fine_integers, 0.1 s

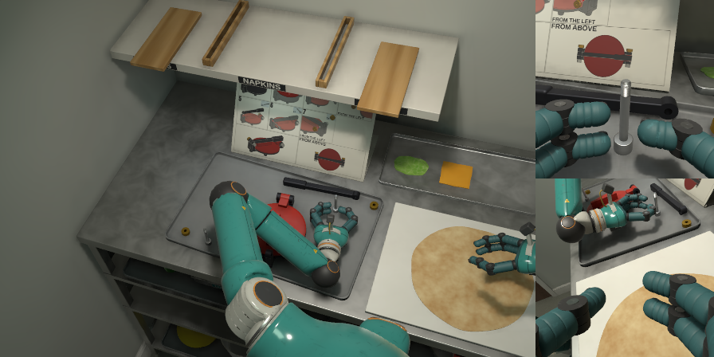R 457 -68 194, -15 87 -47, 97 5 -23, 28, tips 0 -23 145, 12 22 147, -12 22 147. L 485 326 49, 89 42 -16, 43 -90 -1, 17, tips 0 17 129, 12 -18 130, -12 -17 130. Base. Camera -335 -152 1374, 47 41 -78, 58 -81 -7
45686,-6793,19370,-15747,-14407,-6936,2754,0,-2307,14518,1152,2156,14670,-1151,2156,14670,48475,32591,4938,-21461,-4674,-18118,1731,0,1729,12904,1152,-1755,13008,-1152,-1669,13032,0,0,0

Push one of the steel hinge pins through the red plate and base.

45714,-6806,19385,-15745,-14407,-6935,2814,0,-2278,14513,1151,2245,14696,-1151,2245,14696,49484,33173,4865,-21489,-4815,-18074,1710,0,1704,12858,1152,-1571,13015,-1151,-1536,13039,-12,12,0
